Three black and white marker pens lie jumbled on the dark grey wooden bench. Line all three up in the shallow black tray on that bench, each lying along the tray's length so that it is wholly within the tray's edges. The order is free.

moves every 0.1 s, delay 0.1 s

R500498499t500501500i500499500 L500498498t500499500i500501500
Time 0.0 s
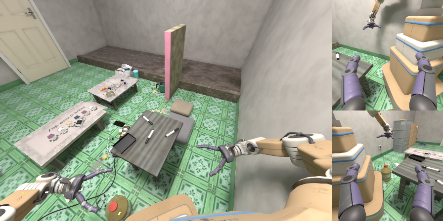C544 R551649314403511479479507598126t500426646i500574647e609583293 L432648282599512497497495400126t500575646i500426647e401591246

R493497507500503499500t500512500i500488500 L502496504500498501500t500488500i500512500
R483495520501507498500 L506491513499494502500t500488500i500512500
R474493531501510497500t500510499i500490499 L508486520498491504500t500490500i500511500
R470492538501513496500t500507499i500490499 L509484523498490504500t500493500i500511500
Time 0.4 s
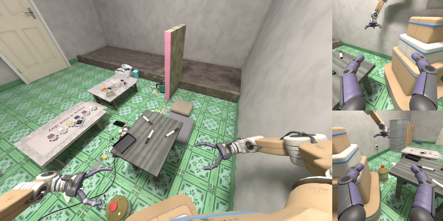C544 R546648320402513485486506599109t500437646i500562647e610583293 L434646286599514502503494400109t500563646i500437647e394587244

R469491542501515495500t500506500i500489500 L510484525498489504500t500494500i500511500
R470490543501515495500t500505500i500488500 L511484527498489505500t500495500i500511500
R471489544500516495500t500506500i500488500 L511483528497489505500t500494500i500511500
R472488545500517494500t500507500i500488500 L511483528497488505500t500493500i500511500
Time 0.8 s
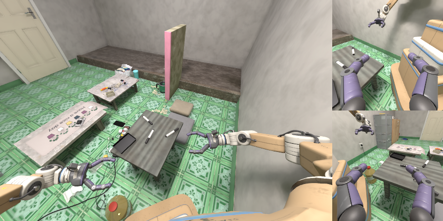C544 R533645339402519505506506600089t500444646i500549647e609583293 L439640298596521516518491402089t500556647i500450647e384578243

R473488544500518494500t500508500i500489500 L511483528498488505500t500492500i500511500
R473487545500519494500t500508500i500495500e492502505 L511483528498488505500t500492500i500512500
R477486543499519494500t500508500i500496500 L512484527498489504500t500492500i500512500
R479485541499519494500t500508500 L511483528498488504500t500492500i500512500e498489506
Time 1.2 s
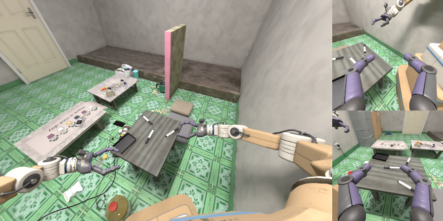C544 R522641358408527529531505595068t500454646i500539647e606585294 L443633310591528531535489407066t500546647i500464647e380572242

R482485538498519494500t500503500i500499500 L512483528497488505500t500493500i500505500e499488508
R484484536498520494500t500504500i500488499 L512483528498488505500t500489500i500505500e500490509
R486483533498520494500t500504500i500499500 L512484528498488505500t500488500e502493510
R488483529497519495500t500509499i500489498 L512483528498488505500t500499499i500504499
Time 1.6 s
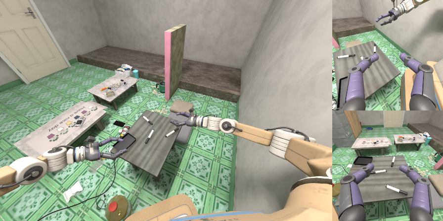C544 R515635375422536552557504582056t500461646i500533646e602585297 L448627323582536545551489415046t500534647i500472647e379567244

R491482525497518495500t500501500i500505500 L512483528497489505500t500493498i500513497
R493482522497519495500t500499500 L512483528497489505500t500498500i500501500
R495482518496519496500 L512484527498489505500t500491499i500508498e511499514
R496482514496519496500 L512483528498488505500t500498501i500494501e514504513
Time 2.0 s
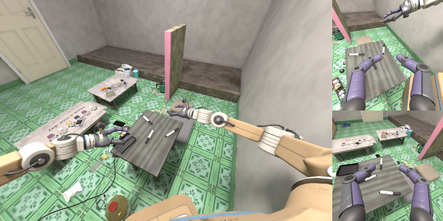C544 R512628387442544568577503564055t500464646i500535646e595586301 L453620336571543556565490425033t500528646i500479646e381564250

R497481511496518496500 L512484528498488505500e517505515
R498481507495518496500 L512483528498488505500e519504517
R500481504495519496500 L512484528497488505500e522505518
R500479500495519497500e472507503 L512483529497488504500e526504521
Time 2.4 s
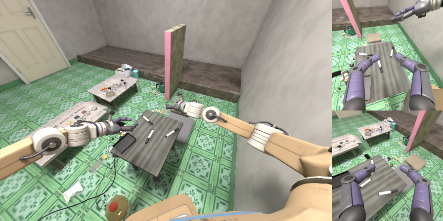C544 R511621391463551578591502541057t500463646i500537646e588587304 L458615349557550565578493438035t500526646i500475646e387566255

R501479496495519498500e469510499 L512484528498489505500e529503521
R502479492494519498500 L512483528498489505500e532501521
R501478488494519498500 L512484526498489505500e534499521
R501478486494519498500 L511485525498489504500e535496520
